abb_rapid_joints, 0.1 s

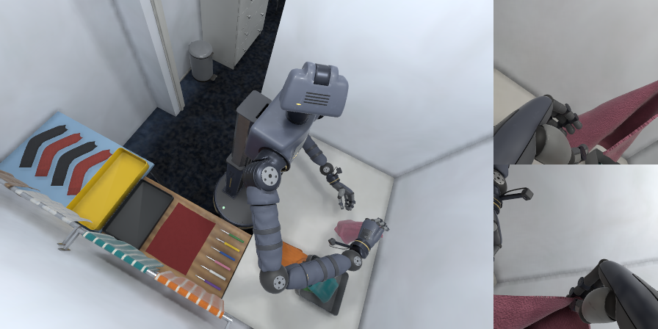R joints 65 47 -80 95 -13 29 36, 578 -37 1203, 62 64 -46, -42 76 50, 0, tips 12 44 124, 22 48 125, 2 52 127, -12 47 122, -27 49 109. L joints -10 11 -20 98 59 -4 32, 507 53 1006, 47 -87 -16, -88 -48 0, 24, tips 15 -28 124, 21 -66 125, 4 -66 125, -13 -67 121, -28 -69 109. Torso joints 891. Base. Camera 96 -499 2085, -12 37 -92, 82 56 12
T_ROB_R: MoveAbsJ [65.0,47.3,-79.6,94.8,-13.4,29.0,35.7], vmax, fine, tool0;
T_ROB_R: g_MoveTo 0.0;
T_ROB_R: Set_thumb [11.8,43.9,123.6];
T_ROB_R: Set_index [21.8,48.2,124.9];
T_ROB_R: Set_middle [2.2,52.4,127.4];
T_ROB_R: Set_ring [-12.4,46.7,121.6];
T_ROB_R: Set_little [-27.5,49.0,109.4];
T_ROB_L: MoveAbsJ [-9.7,10.9,-19.6,98.2,58.6,-4.1,32.4], vmax, fine, tool0;
T_ROB_L: g_MoveTo 23.6;
T_ROB_L: Set_thumb [15.0,-27.6,124.3];
T_ROB_L: Set_index [20.9,-66.0,125.1];
T_ROB_L: Set_middle [3.9,-66.4,125.2];
T_ROB_L: Set_ring [-12.5,-67.1,121.5];
T_ROB_L: Set_little [-27.8,-69.4,109.4];
Set_torso [891.5];
Set_base [0.0,0.0,0.0];

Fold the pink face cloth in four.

T_ROB_R: MoveAbsJ [65.2,47.2,-79.7,94.7,-13.4,29.1,35.8], vmax, fine, tool0;
T_ROB_R: Set_thumb [21.8,87.0,95.1];
T_ROB_R: Set_index [18.0,22.9,111.1];
T_ROB_R: Set_middle [5.8,34.0,116.9];
T_ROB_R: Set_ring [-12.4,46.6,121.6];
T_ROB_R: Set_little [-27.5,48.9,109.4];
T_ROB_L: MoveAbsJ [-9.7,6.5,-19.0,97.7,56.1,-5.4,31.2], vmax, fine, tool0;
T_ROB_L: Set_thumb [15.4,-27.6,124.5];
T_ROB_L: Set_index [20.9,-66.1,125.0];
T_ROB_L: Set_middle [3.9,-66.3,125.2];
T_ROB_L: Set_little [-27.8,-69.3,109.4];
Set_base [0.1,0.0,0.0];
